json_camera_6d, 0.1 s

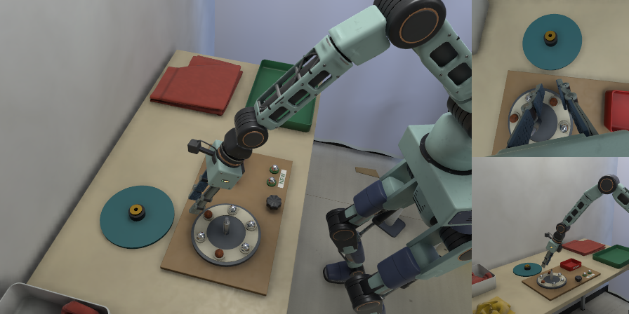R -102 112 965, -48 62 62, -13 -75 65, 31. Base. Camera 900, 5 -66 -75
{"arm": {"position": [-0.102, 0.112, 0.965], "rotation": [-0.871, -0.231, -0.434, -0.125, -0.750, 0.650], "gripper": 0.031}, "base": [0.000, 0.000, 0.000]}

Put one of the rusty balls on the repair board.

{"arm": {"position": [-0.077, 0.118, 0.970], "rotation": [-0.875, -0.220, -0.431, -0.132, -0.749, 0.649], "gripper": 0.031}, "base": [0.000, 0.000, 0.000]}
